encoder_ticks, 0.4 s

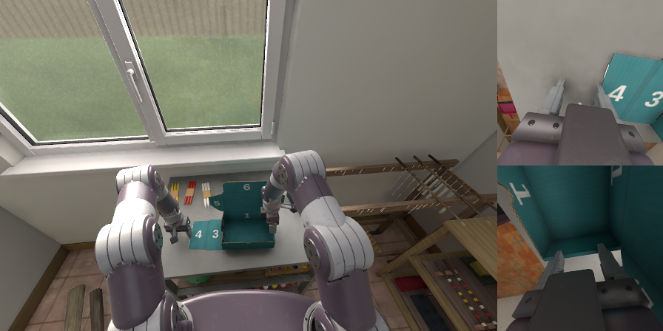R joints -15 44 19 95 -12 23 -66, 446 -104 87, 0 -8 -100, 100 3 0, 66. L joints 18 52 27 86 -1 15 -15, 430 309 12, 0 0 -100, 4 -100 0, 56. Torso joints 792. Base. Camera 20 2 853, 72 0 -69, 0 -100 0
1880,2553,2267,3127,1916,2311,1293,66,2248,2645,2350,3031,2036,2215,1882,56,792,0,0,2048

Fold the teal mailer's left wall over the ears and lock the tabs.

1883,2571,2269,3116,1929,2304,1281,66,2237,2586,2345,3070,2047,2240,1883,58,791,0,0,2048
